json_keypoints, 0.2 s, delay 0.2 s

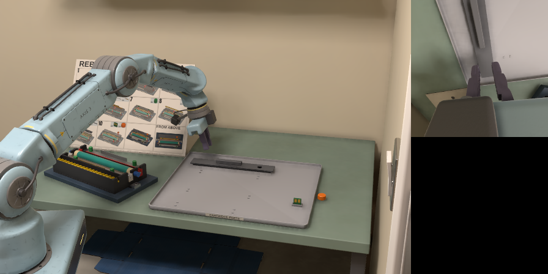R 507 556 854, 26 -8 -96, -32 -95 0, 21. Base. Camera 447 -1078 1529, 3 93 -37, 100 -4 -2
{"arm": {"points": [475.3, 566.1, 969.4, 513.3, 575.2, 854.2, 500.3, 536.7, 854.0]}, "base": [0.0, 0.0, 0.000]}

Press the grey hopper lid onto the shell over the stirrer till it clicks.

{"arm": {"points": [526.2, 547.9, 946.4, 564.0, 557.2, 831.1, 551.3, 518.6, 830.9]}, "base": [0.0, 0.1, 0.000]}
